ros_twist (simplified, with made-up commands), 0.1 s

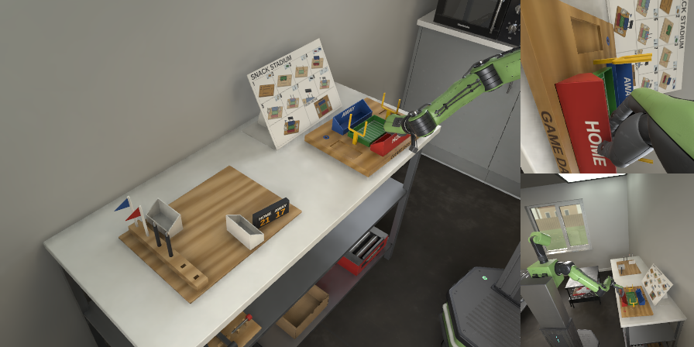R 220 -591 944, -69 -19 -70, 30 -95 -4, 0, tips 16 40 123, 21 52 125, 5 51 125, -12 47 121. Base. Camera 1457 157 1917, -47 -59 -65, -78 62 0

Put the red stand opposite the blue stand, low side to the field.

twist: {linear: {x: -0.004, y: 0.022, z: -0.020}, angular: {x: -0.01, y: -0.08, z: 0.00}}
gripper: {position: 0.000}
thumb: {thumb_x: -0.004, thumb_y: 0.011, thumb_z: -0.007}
index: {index_x: 0.000, index_y: 0.000, index_z: 0.000}
middle: {middle_x: 0.003, middle_y: 0.005, middle_z: 0.011}
ring: {ring_x: 0.000, ring_y: 0.000, ring_z: 0.000}
cmd_vel: {linear: {x: 0.000, y: 0.000}, angular: {z: 0.00}}
